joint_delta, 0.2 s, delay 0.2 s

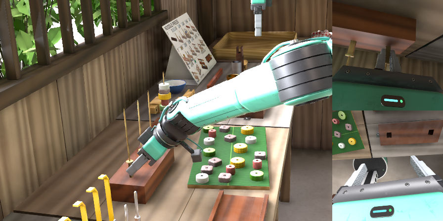R joints 104 72 -85 117 -78 104 -134, 471 -381 310, 0 0 -100, 0 -100 0, 110. L joints 90 39 -116 86 43 -38 73, 783 236 74, 70 -9 -71, 12 99 0, 11. Torso joints 593. Camera 476 1330 608, 18 -93 -32, -98 -17 -6

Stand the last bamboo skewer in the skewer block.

R495502497502495494499500 L490494497492486502510489 T505
